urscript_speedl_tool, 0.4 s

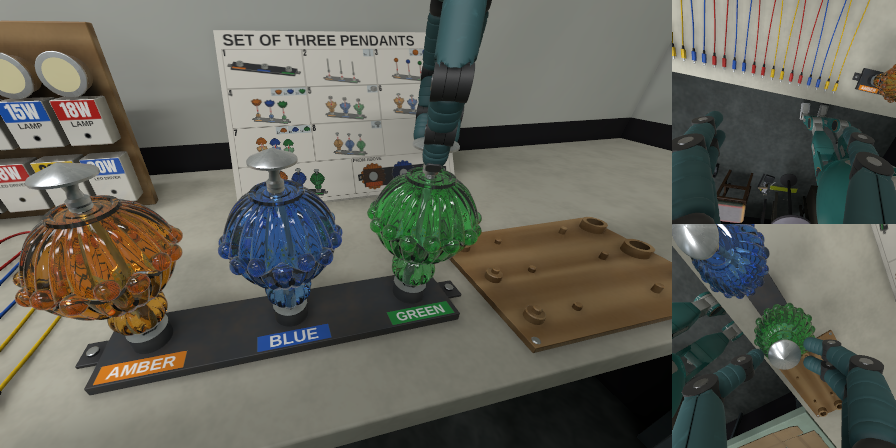R 80 61 226, 0 100 0, 30 0 96, 43, tips 0 -31 145, 12 29 146, -12 29 147. L -424 -49 13, 0 100 0, 93 0 37, 126, tips 0 75 145, 12 -74 147, -12 -74 147. Base. Head -18 32. Camera 243, 0 53 85, 100 0 0

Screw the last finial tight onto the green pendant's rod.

speedl(in_tool([-0.003, -0.001, -0.002, 0.00, -0.02, -2.14]), a=5) # right
rq_move(167) # right
set_thumb([0.000, 0.000, 0.000]) # right
set_index([0.000, 0.000, 0.000]) # right
set_middle([0.000, 0.000, 0.000]) # right
speedl(in_tool([0.000, 0.000, 0.000, 0.00, 0.00, 0.00]), a=5) # left
rq_move(0) # left
set_thumb([0.000, 0.000, 0.000]) # left
set_index([0.000, 0.000, 0.000]) # left
set_middle([0.000, 0.000, 0.000]) # left
set_base([0.000, 0.000, 0.000])
set_head([0.00, 0.00])
